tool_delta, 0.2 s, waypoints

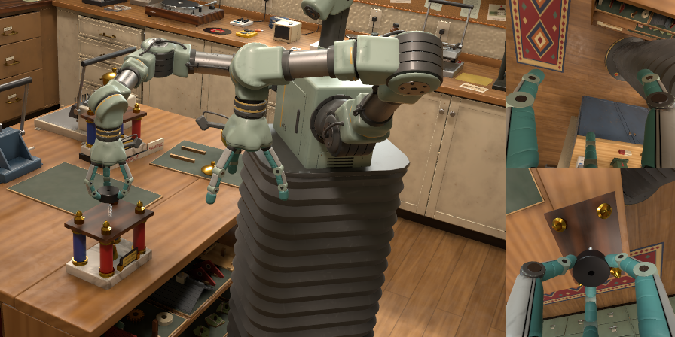R -301 791 1525, 0 100 0, 27 0 -96, 47, tips 0 -31 146, 28 16 146, -27 16 146. L 31 564 1157, 0 100 0, -27 0 96, 142, tips 0 82 147, 71 -41 147, -71 -41 147. Base. Camera 1019, 4 41 91, 100 -9 0

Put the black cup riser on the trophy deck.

R503496513500500500485t500518493i476485488m525490489 L500500500500500500500
